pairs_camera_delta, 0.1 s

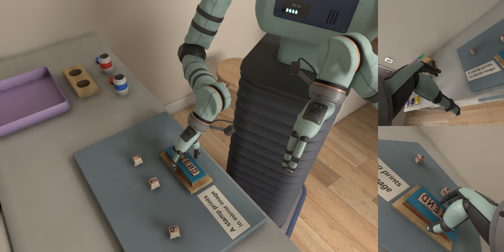R -9 101 841, 2 71 71, -84 40 -38, 40, tips 12 4 104, 12 76 105, 6 37 56. L 222 50 614, 1 70 72, 53 -61 59, 81, tips 13 10 103, 18 -89 104, 3 -90 105. Base. Camera 735, 0 -70 -71

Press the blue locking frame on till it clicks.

R: position x=-1 y=-8 z=-6 rotation rx=+0.6 ry=-0.7 rz=-0.8 grip=-3 thumb thumb_x=+0 thumb_y=+1 thumb_z=+0 index index_x=+0 index_y=-3 index_z=+0 middle middle_x=+0 middle_y=+0 middle_z=+5 | L: position x=+0 y=+0 z=+0 | base forward=+0 left=+0 turn_left=+0.0
